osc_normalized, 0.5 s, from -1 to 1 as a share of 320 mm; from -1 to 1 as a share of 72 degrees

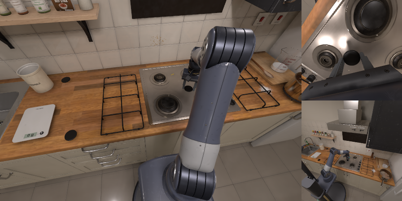R 522 -186 93, -1 0 -100, 46 89 -1, 50. Base. Head -10 52. Camera 15 139 675, 61 -11 -79, -17 -99 0

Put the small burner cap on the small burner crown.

[0.022, -0.135, 0.001, -0.001, -0.008, -0.123, 0.26, 0.000, 0.000, 0.000, 0.000, 0.000]
